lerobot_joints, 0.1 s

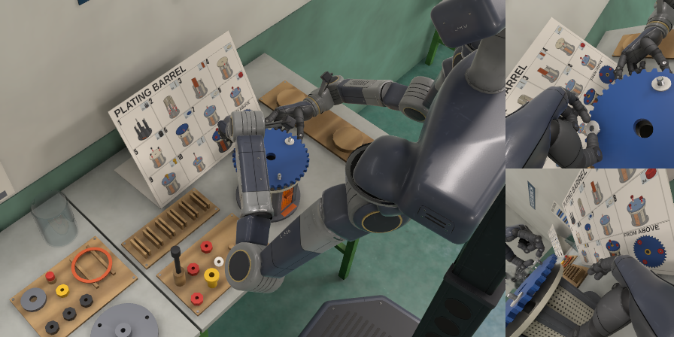R joints 32 34 -44 27 114 -83 -38, 487 -106 83, -39 91 -15, 92 39 0, 89, tips 15 -5 124, 24 99 125, 7 98 125, -10 40 66, -21 40 59. L joints 36 43 -74 96 38 -68 6, 501 46 171, 1 0 -100, -77 64 0, 9, tips 17 -30 107, 18 -62 108, 7 -45 64, -10 -42 58, -22 -41 53. Torso joints 717. Base. Camera -102 819 1331, 37 -50 -78, -79 -61 2
{"right_j1.pos": 32.3, "right_j2.pos": 33.9, "right_j3.pos": -43.9, "right_j4.pos": 27.2, "right_j5.pos": 114.3, "right_j6.pos": -82.6, "right_j7.pos": -38.5, "right_grip.pos": 92, "right_thumb_x.pos": 15.3, "right_thumb_y.pos": -5.1, "right_thumb_z.pos": 124.4, "right_index_x.pos": 23.5, "right_index_y.pos": 98.8, "right_index_z.pos": 125.4, "right_middle_x.pos": 6.6, "right_middle_y.pos": 98.5, "right_middle_z.pos": 125.0, "right_ring_x.pos": -9.7, "right_ring_y.pos": 40.0, "right_ring_z.pos": 66.0, "right_little_x.pos": -21.0, "right_little_y.pos": 39.5, "right_little_z.pos": 59.4, "left_j1.pos": 36.3, "left_j2.pos": 42.9, "left_j3.pos": -74.0, "left_j4.pos": 95.8, "left_j5.pos": 38.3, "left_j6.pos": -68.0, "left_j7.pos": 6.2, "left_grip.pos": 9, "left_thumb_x.pos": 17.4, "left_thumb_y.pos": -29.6, "left_thumb_z.pos": 107.2, "left_index_x.pos": 17.9, "left_index_y.pos": -62.0, "left_index_z.pos": 108.2, "left_middle_x.pos": 6.6, "left_middle_y.pos": -44.9, "left_middle_z.pos": 64.5, "left_ring_x.pos": -10.5, "left_ring_y.pos": -41.9, "left_ring_z.pos": 57.6, "left_little_x.pos": -21.7, "left_little_y.pos": -40.8, "left_little_z.pos": 52.5, "t1.pos": 717.3, "forward.pos": 0.0, "left.pos": 0.0, "turn_left.pos": 0.0}

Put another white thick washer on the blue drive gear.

{"right_j1.pos": 32.3, "right_j2.pos": 33.9, "right_j3.pos": -43.9, "right_j4.pos": 27.3, "right_j5.pos": 114.3, "right_j6.pos": -82.6, "right_j7.pos": -38.5, "right_grip.pos": 92, "right_thumb_x.pos": 15.1, "right_thumb_y.pos": -5.2, "right_thumb_z.pos": 124.3, "right_index_x.pos": 23.5, "right_index_y.pos": 98.7, "right_index_z.pos": 125.4, "right_middle_x.pos": 6.6, "right_middle_y.pos": 98.7, "right_middle_z.pos": 125.0, "right_ring_x.pos": -9.7, "right_ring_y.pos": 40.1, "right_ring_z.pos": 65.9, "right_little_x.pos": -20.8, "right_little_y.pos": 39.5, "right_little_z.pos": 59.4, "left_j1.pos": 36.5, "left_j2.pos": 42.6, "left_j3.pos": -74.2, "left_j4.pos": 95.7, "left_j5.pos": 38.2, "left_j6.pos": -67.8, "left_j7.pos": 6.0, "left_grip.pos": 0, "left_thumb_x.pos": 16.8, "left_thumb_y.pos": -31.9, "left_thumb_z.pos": 105.7, "left_index_x.pos": 18.9, "left_index_y.pos": -56.3, "left_index_z.pos": 105.8, "left_middle_x.pos": 6.6, "left_middle_y.pos": -45.0, "left_middle_z.pos": 64.5, "left_ring_x.pos": -10.7, "left_ring_y.pos": -42.1, "left_ring_z.pos": 57.3, "left_little_x.pos": -21.4, "left_little_y.pos": -40.8, "left_little_z.pos": 52.5, "t1.pos": 717.2, "forward.pos": -0.2, "left.pos": 0.1, "turn_left.pos": 0.0}
